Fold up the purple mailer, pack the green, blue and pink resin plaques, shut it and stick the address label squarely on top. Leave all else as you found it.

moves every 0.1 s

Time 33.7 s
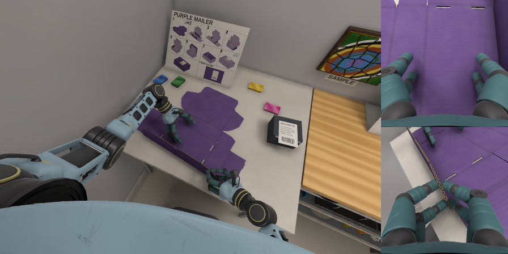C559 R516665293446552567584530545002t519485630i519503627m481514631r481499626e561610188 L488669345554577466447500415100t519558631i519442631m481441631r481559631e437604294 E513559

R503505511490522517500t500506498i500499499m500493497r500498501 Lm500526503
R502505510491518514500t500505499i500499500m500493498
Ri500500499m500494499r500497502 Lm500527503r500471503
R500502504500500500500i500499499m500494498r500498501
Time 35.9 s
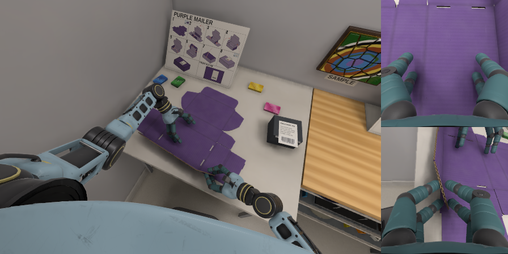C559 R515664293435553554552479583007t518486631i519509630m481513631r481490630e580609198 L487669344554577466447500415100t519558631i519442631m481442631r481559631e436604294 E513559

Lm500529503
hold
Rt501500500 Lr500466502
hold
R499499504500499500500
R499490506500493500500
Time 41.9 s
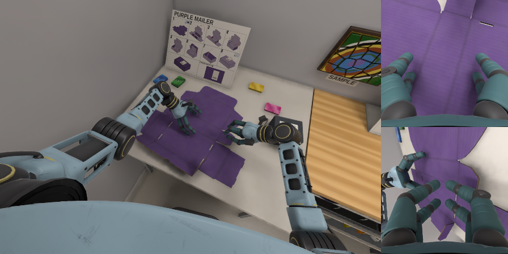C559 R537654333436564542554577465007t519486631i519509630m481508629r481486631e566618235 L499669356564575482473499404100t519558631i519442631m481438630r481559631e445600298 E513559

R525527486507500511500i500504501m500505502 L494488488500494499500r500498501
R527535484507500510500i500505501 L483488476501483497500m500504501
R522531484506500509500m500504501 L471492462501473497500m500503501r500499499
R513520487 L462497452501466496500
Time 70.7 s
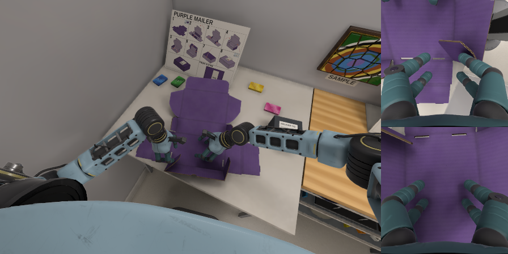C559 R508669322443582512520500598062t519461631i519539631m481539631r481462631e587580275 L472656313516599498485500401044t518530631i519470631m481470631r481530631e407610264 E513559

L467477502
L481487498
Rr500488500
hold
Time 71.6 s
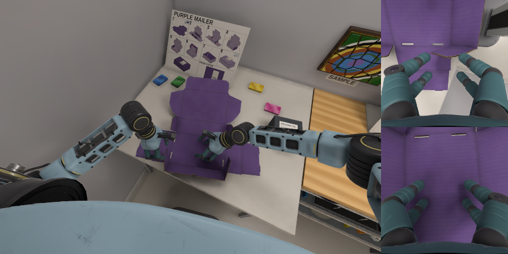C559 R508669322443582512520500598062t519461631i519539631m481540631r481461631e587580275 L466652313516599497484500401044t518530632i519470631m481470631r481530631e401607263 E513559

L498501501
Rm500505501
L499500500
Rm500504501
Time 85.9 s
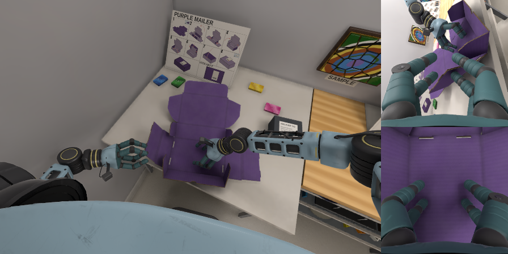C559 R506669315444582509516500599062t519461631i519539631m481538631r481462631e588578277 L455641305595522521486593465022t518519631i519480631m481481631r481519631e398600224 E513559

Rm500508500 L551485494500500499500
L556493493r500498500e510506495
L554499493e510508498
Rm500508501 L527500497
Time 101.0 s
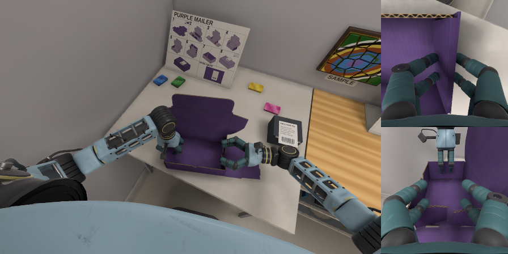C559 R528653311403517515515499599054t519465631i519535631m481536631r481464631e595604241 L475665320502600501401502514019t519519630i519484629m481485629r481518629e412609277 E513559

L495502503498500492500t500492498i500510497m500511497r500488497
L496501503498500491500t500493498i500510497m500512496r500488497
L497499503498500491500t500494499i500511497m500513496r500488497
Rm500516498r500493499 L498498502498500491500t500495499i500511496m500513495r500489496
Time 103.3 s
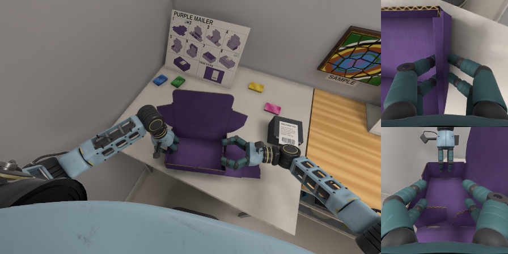C559 R528651310403518515515499599058t519463631i519537631m481546631r481460631e596603238 L473665320517599498402517513003t519510628i519491628m481491629r481510628e405607271 E513559

R475489503i500514500m500518497r500482498 Lt499483491i500530479m500532477r500469480
R457494505m500504499r500491499 L500501499t500482490i500531478m500533475r500469479
R442498509499499499500m500495501r500499500 Li500531477m500534474r500468478
R433500512499499498500r500503501e474510524
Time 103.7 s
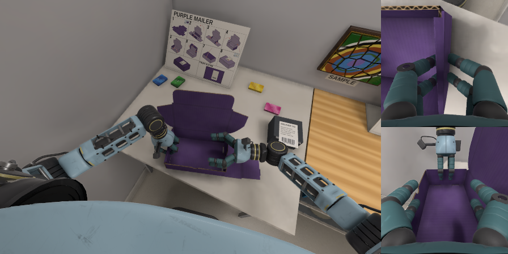C559 R514649313403518514514500599083t519450631i519549631m481554630r481448631e593605240 L473665320517599498402517513003t519510628i519491628m481491629r481510628e405607271 E513559

R429501513499499497500m500495501e470508528
R429501513499500496500
R429501513499500496500
R429501513
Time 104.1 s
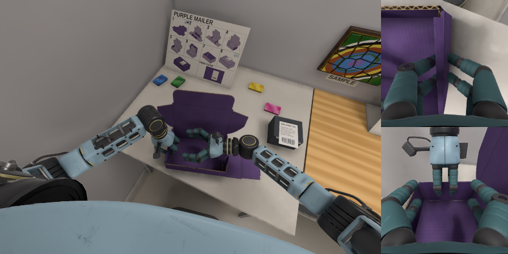C559 R490650317403521513514501599083t519450631i519550631m481551631r481450631e582607249 L473665320517599498402517513003t519510628i519491628m481491629r481510628e405607271 E513559

R430502513500499497500 Lt500483491i500529479m500531477r500470480
R446506509500499497500 Lt500492497i500514493m500516492r500485493
R469512505 Lt500501500i500499500m500499500r500501500
R489513501 Lt500503500i500497500m500497500r500503500
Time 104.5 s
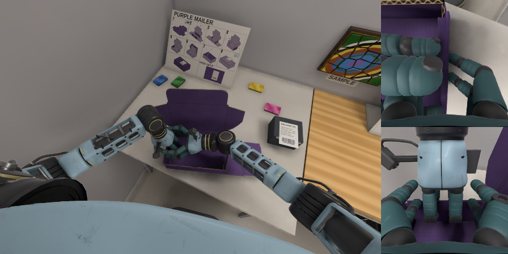C559 R474651321403523512512500599083t519450631i519550631m481550631r481449631e569609257 L473665320517599498402517513006t519513629i519491628m481491629r481513629e406607272 E513559

R499513499 Lt500504500i500495500m500495500r500503500
R502513499499501499500r500501500 Lt500513501i500483501m500482501r500513501
R503513499r500501500 Lt500517502i500483502m500482502r500516502
R503514499 Lt500516502i500486502r500518502
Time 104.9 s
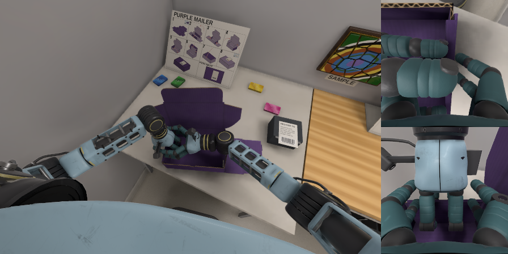C559 R473652321403522512512500599083t519450631i519550631m481550631r481449631e566609258 L473666320517599498402517513035t519527630i519476630m481476630r481526630e406607272 E513559

R503515499 Lt500506501r500508501
R503516499 Li500496501m500496501r500502501
Lr500498500
Rm500499501
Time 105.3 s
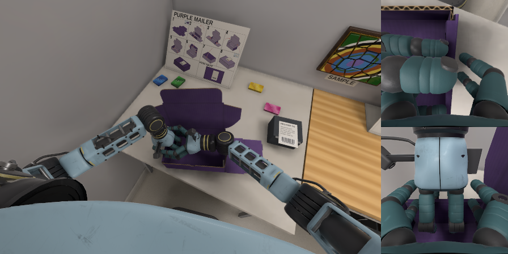C559 R473652321403522512513500599083t519450631i519550631m481551631r481449631e566609258 L473666320517599498402517513043t519531631i519471631m481470631r481531631e406607273 E513559

R500501501500500500500i500501500 Lr500499500
Li500499500
hold
L500500500
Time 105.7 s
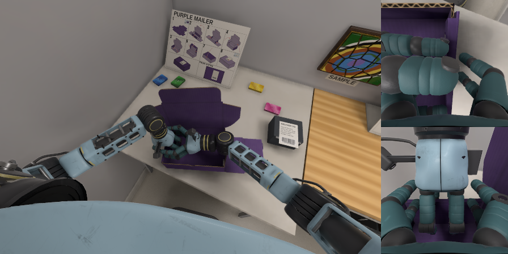C559 R473652321403521512513500599084t519450631i519550631m481549632r481448631e566609256 L473665320517599497402517513044t519531631i519470631m481470631r481530631e406607271 E513559

Rr500502501
Rm500501500
Rr500503501 Lt500498500i500502500m500503499r500498500
Rt500502500i500495500m500496500r500505500 L499499500t500496500i500505500m500506499r500495500
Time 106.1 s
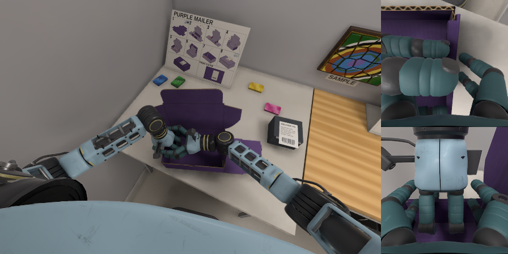C559 R473652321403521512513500599084t519450631i519550631m481551632r481450632e566609256 L473666320517599498402517513043t519530631i519471631m481471631r481529631e406607271 E513559

Rt500506500i500489500m500490500r500511500 L498498500t500496500m500505500
Rt500500499i500501500m500499500r500500499 L496496500500499500500t500496500i500505500m500505500r500495500
Rt500498500i500504500r500498500 L495496500t500496500i500505500m500504500r500495500
Rm500503500r500495500 L495495500t500496500i500505500m500505500r500495500
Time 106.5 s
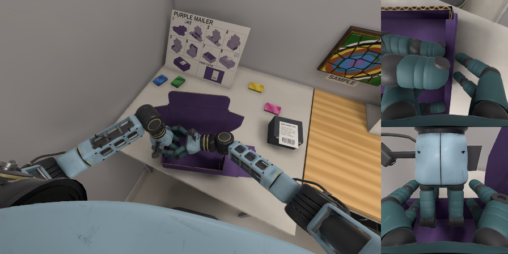C559 R473652321403522512513500599081t519451631i519548631m481548632r481452631e566609256 L472664320517599498402517512032t519525631i519477631m481477631r481523631e405606271 E513559

Rm500504499 L496496501501499500500t500496500i500505500m500505500r500495500
Rr500499500 L497497501t500496500i500505500m500505500r500495500
L498498500t500496500i500505500m500505500r500495500
Rm500503500 L499499499500500500500t500496500i500505500m500505500r500495500
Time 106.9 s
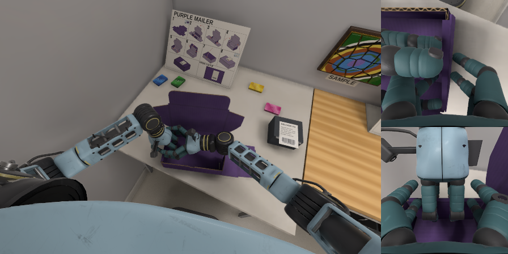C559 R473652321403522512512500599084t519450631i519550631m481549631r481450631e566609256 L471663320517599498402517512021t519520631i519482631m481483631r481518631e404606271 E513559

Rm500503500 Lt500496500i500505500m500505500r500495500
Lt500496500i500505500m500505500r500495500
Lt500496500i500505500m500505500r500501500
Rm500503499 Lt500501500i500505500m500505500
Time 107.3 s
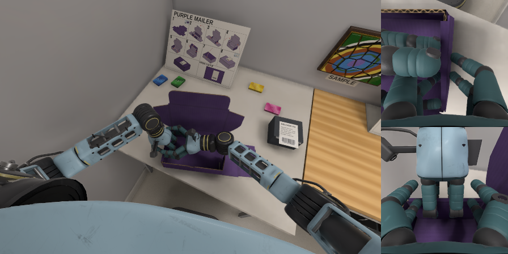C559 R473652321403522512512500599084t519450631i519550631m481550631r481450631e566609256 L470663320517599498402517512012t519516631i519488631m481488631r481517631e404606271 E513559

Li500505500m500505500
Li500505500m500505500
Rm500501500 Li500505500m500505500
R503497499m500498501 L501502499t500499500r500498499
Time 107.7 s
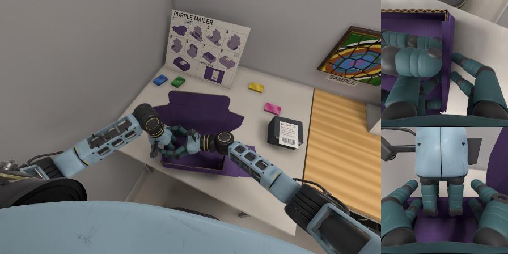C559 R473652320403522512513500599084t519450631i519550631m481552630r481450631e566609256 L471663320517599498402517512009t519518631i519493631m481493631r481518631e404606271 E513559

R506495498 L501504499t500487495i500517490m500518490r500480491
R512488498 L501505499t500477489i500530478m500531478r500465480
R518481497t500501500i500498500m500497500r500502500 L501504499t500472484i500536469m500536469r500459472
R524476496t500511500i500489500m500488500r500511500 Lt500474486i500535471
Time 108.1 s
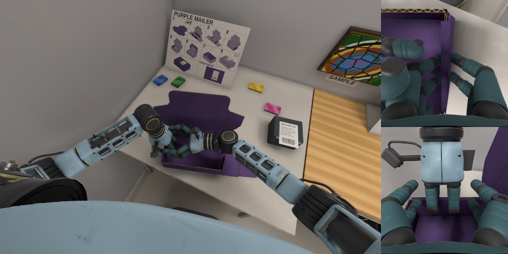C559 R477648320403522513513500599082t519451631i519549631m481549631r481451631e571609255 L471664320517599498402517512003t519515629i519496630m481495630r481514630e404606271 E513559

R529476496r500511500 Lr500461474
R532477495t500511500i500489500m500488500r500511500
R534477495t500511500i500489500m500489500r500511500
R542479493505499498500t500512500i500488500m500488500r500512500e537487488
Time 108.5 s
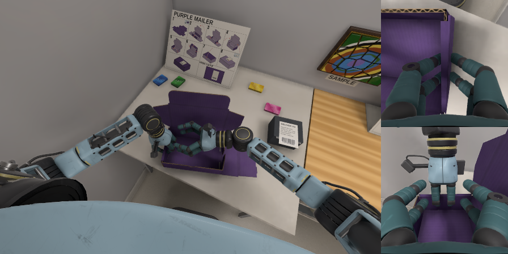C559 R488640319403522513513500599054t519466632i519536631m481535631r481464631e581606253 L471664320517599498402517512003t519515629i519496630m481496630r481514630e404606271 E513559

R553482490513497496500t500512500i500488500m500488500r500512500e541484482
R563486487520496493500t500513500i500488500m500488500r500512500e544482476
R567487486523495492500t500512500i500487500m500487500r500513500e542481471
R569488485524495491500t500506500i500494500m500494500r500506500e539479469
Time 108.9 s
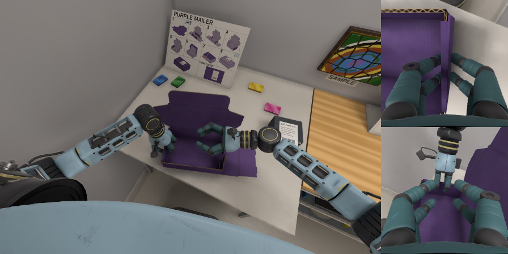C559 R508635315405527514508478597025t519481632i519522632m481521631r481478632e596601245 L471664320517599499402517512003t519515629i519496630m481496630r481514630e404606271 E513559

R569488486524495491500t500504500i500494500m500494500r500506500e535478468
R569492485524495491500t500504498i500495498m500495498r500505498e531478468
R569495486525495491500t500501500i500497500m500497500r500503500e527478469
R569500487525495491500m500499500
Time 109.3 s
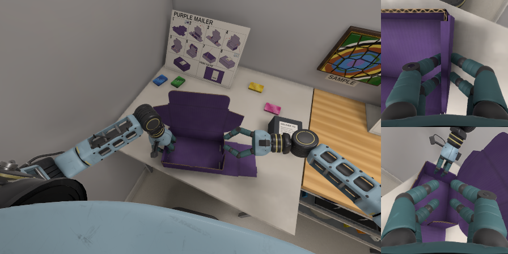C559 R531633311407533518500452588017t519484631i519517631m481517631r481483631e607593234 L471664321517599499402517512003t519515629i519496630m481496630r481514630e404606271 E513559

R570504488525495491500
R570508489524495491500
R570510489524495491500
R569512490524495490500
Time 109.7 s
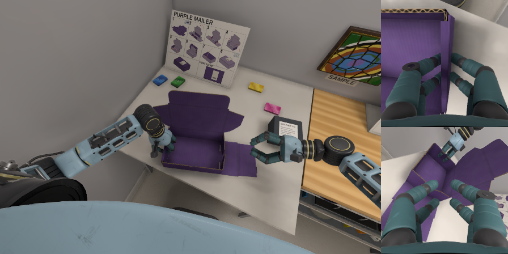C559 R554635308410537523489430571018t519483632i519517631m481517631r481483631e612587225 L471664321517599499402517512003t519515629i519496630m481496630r481514630e404606271 E513559

R569514490524495490500
R561524495524495490500e500500496
R551538501524495491500e491514507
R535552509525496491500e482527518
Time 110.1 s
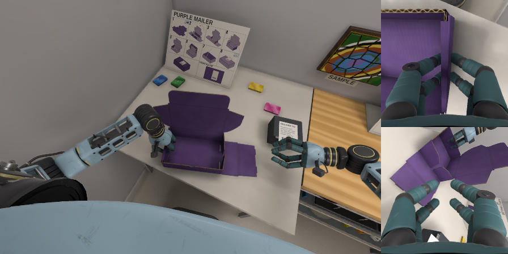C559 R574644307412539528477415548018t519483632i519517631m481517631r481483631e613586223 L470664321517599499402517512003t519515629i519496630m481496630r481514630e404606271 E513559

R521561514525496491500
R508551513519497492500
R502532508
hold
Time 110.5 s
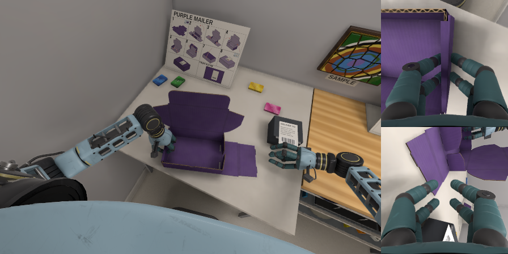C559 R578659310414539533470409529018t519483632i519517631m481517631r481483631e605596230 L471664320517599498402517512003t519515629i519496630m481496630r481514630e404606271 E513559

hold
hold
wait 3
R498500500
R497499500
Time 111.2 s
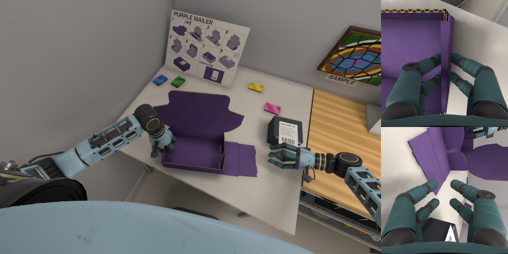C559 R578659311415540533469410529018t519483632i519517631m481517631r481483631e605596231 L471664321517599499402517512003t519515629i519496630m481496630r481514630e404606271 E513559

hold
R498499500
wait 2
R498501500 L500501499t500487495i500520488m500521487r500478490
R497502500 L500500499t500499500i500499500m500499500r500499500
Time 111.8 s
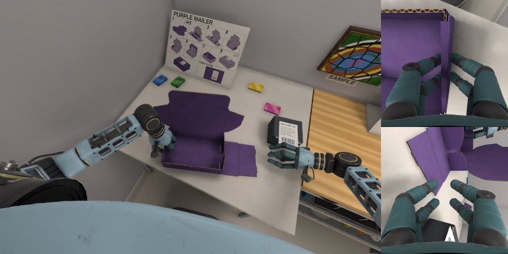C559 R577659311415540533469410529018t519483632i519517631m481517631r481483631e604597231 L471664321517599499402517512003t519515629i519495630m481495630r481515630e404606271 E513559

R497502500 Lt500501500r500501500
R497502499
R497502499
R497503499 L499500499500500498500
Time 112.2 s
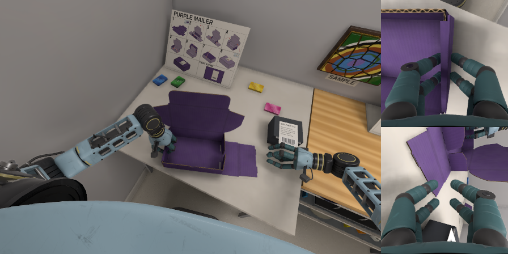C559 R576660311414540533469410529018t519483632i519517631m481517631r481483631e604597231 L471664320517599498402517512007t519517630i519493630m481493631r481517630e404606271 E513559

R497503499 L496500499498500488500
R497503500 L493501499497500477500
R496502499 L490501500496500468500i500502499m500502499
R496502499501501500500 L489501500496500465500i500503499r500498500
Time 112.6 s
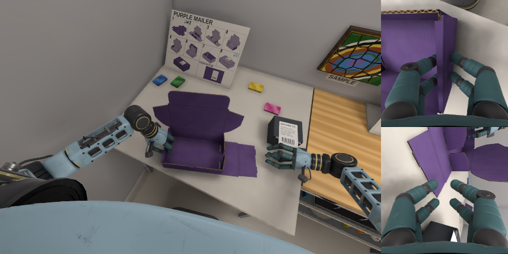C559 R575661311414540533469409529018t519483632i519517631m481517631r481483631e603598231 L470664320536593495407536511008t519516629i519492631m481492631r481516630e398604267 E513559

R496502499 L489500501496500464500t500499500m500503499
R497502500 L490500502496500465500i500505498m500504498
R498502500 L492500502497500474500m500506498
Li500506497m500506497r500498499
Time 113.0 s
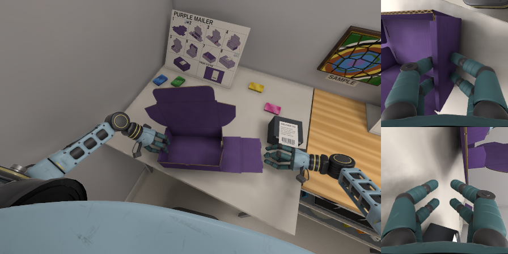C559 R575662311415539534470409529018t519483632i519517631m481517631r481483631e603598231 L468664320568573491428569509008t519516629i519492631m481491631r481516630e395603261 E513559

Lt500498499i500506497m500507497r500498499
Li500507497
Li500507496
Lm500507496r500497499
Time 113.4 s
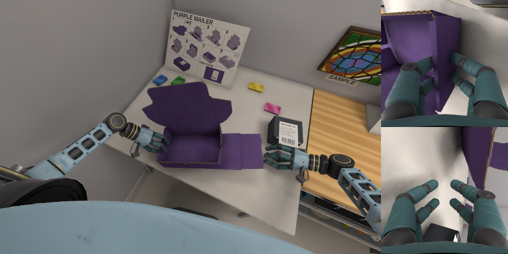C559 R575662311415539534470409529018t519483632i519517631m481517631r481483631e603598231 L467664321571570491431572509008t519516629i519492631m481492631r481517630e395603260 E513559

Li500508496
Lm500507496r500496499
L499499498i500508496m500507496
Lt500497500m500508497
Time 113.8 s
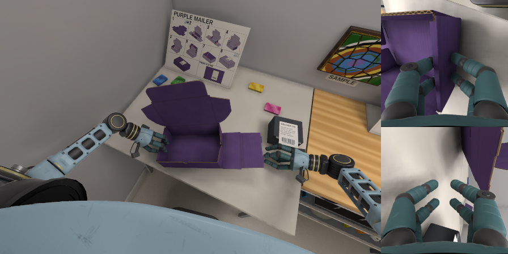C559 R575662311415539534470409529018t519483632i519517631m481517631r481483631e603598231 L467664320571570491431572509008t519517629i519493630m481493630r481517630e395603260 E513559

L498499498i500509496
Lr500495500
L499499499m500508496
Li500509496r500494499
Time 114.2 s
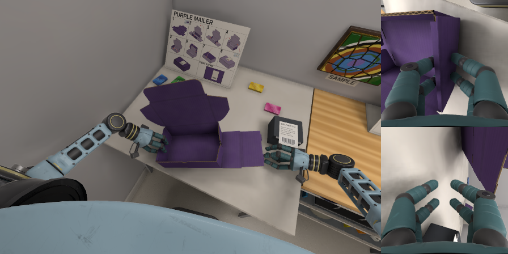C559 R575662311415539534470409529018t519483632i519517631m481517631r481483631e603598231 L467664320571570491431572509007t519517630i519493630m481494631r481517631e395603260 E513559

hold
Lt500496499i500509496r500493498
Lm500508496
R500498499 L500499499501500502500i500510496
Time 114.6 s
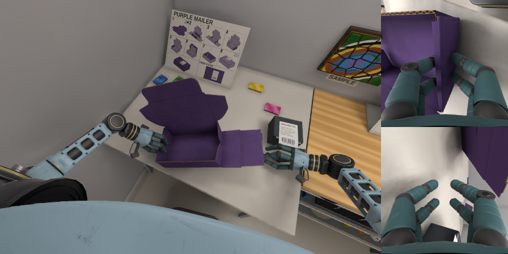C559 R575662311415539534470409529018t519483632i519517631m481517631r481483631e603598231 L467664320571570491431572509007t519517630i519493630m481494630r481517631e395603260 E513559

R501497499 L501499499502500506500i500510495r500492498
R502495499 L503499498502499511500
R502494498 L504499498502499513500m500508495r500492497
R502493498 L504498498502500514500t500495498r500492497
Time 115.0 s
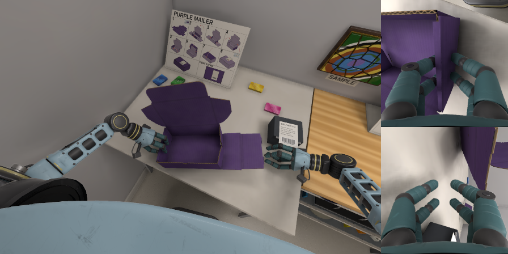C559 R575661311415540534470409529018t519483632i519517631m481517631r481483631e604598230 L468664320564577492424564509007t519517630i519494630m481494630r481517631e394602261 E513559

R502493498 L503498499502500514500m500509495
R502494499 L502498499502500513500r500492497
L501499499i500510494
Li500511494
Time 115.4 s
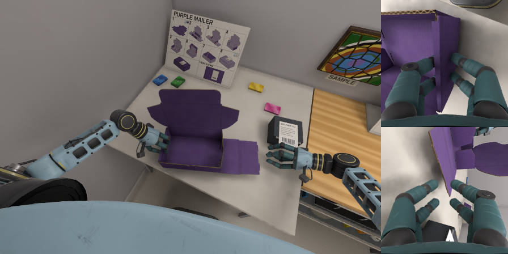C559 R576659311415540534470409529018t519483632i519517631m481517631r481483631e604597229 L468664320552585494415552511007t519516629i519493630m481493630r481517630e394601264 E513559

Lr500491497
Lm500510495
hold
Lt500495499
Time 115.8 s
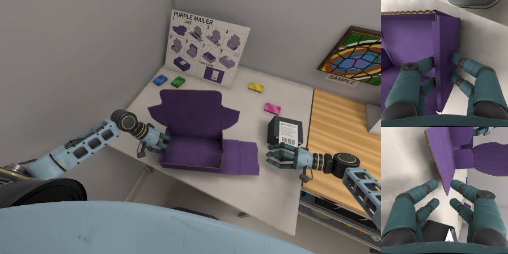C559 R576659311415539534470409529018t519483632i519517631m481517631r481483631e604597229 L468664320551586494415551511007t519516629i519493630m481493630r481516630e394601264 E513559

Lm500511495
R499500499 Li500512494
R492506498
R482515498
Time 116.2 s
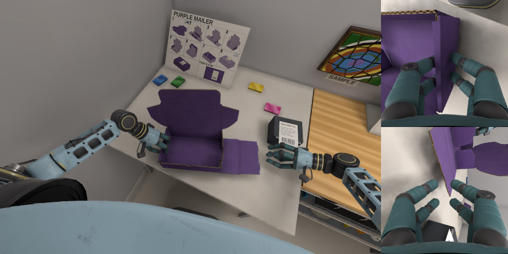C559 R576660311415539534470409529018t519483632i519517631m481517631r481483631e604597229 L468664320551586494415551511007t519516629i519494630m481493630r481516630e394601264 E513559

R469517499 Lt500494498r500490497
R459512502 Lm500511495
R463509503499500495500e498502497 L502499498501500506500
R475511502498500488500 L505498497502501516500t500497498i500510494m500509495r500492497
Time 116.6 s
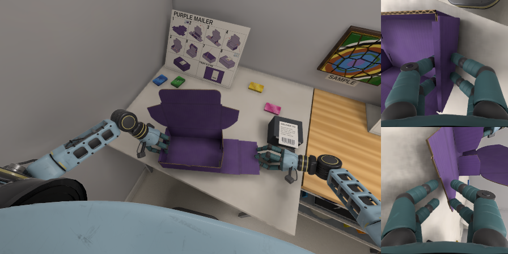C559 R564665311415540534469410529018t519483632i519517631m481517631r481483631e601600229 L468664320550587494414550511006t519516629i519494630m481493630r481516630e394601264 E513559

R489511500498501483500 L507498497503501525500t500499498i500508494m500507495r500495497
R497509499498501482500 L507497498504501530500t500498499i500509494m500508495r500494497
R500505499499500486500 L504497500504500524500t500505501i500493498m500491498r500500499
R500501499499500492500 L502497500503500515500t499508501i500488499m500487499r500502499
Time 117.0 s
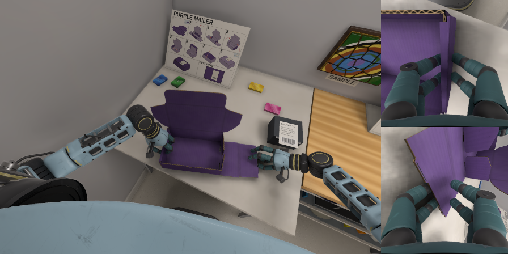C559 R562668311424556533453418532019t519483632i519517631m481517631r481483631e604597228 L470663319522597497403523513008t519518629i519494628m481494628r481518630e400604270 E513559

Lt499509502i500485501m500484500r500504500
Lt500504501i500487502m500488502r500506501
L499500499t500499501i500491503m500492503r500504502
Rt500501499 Li500495503
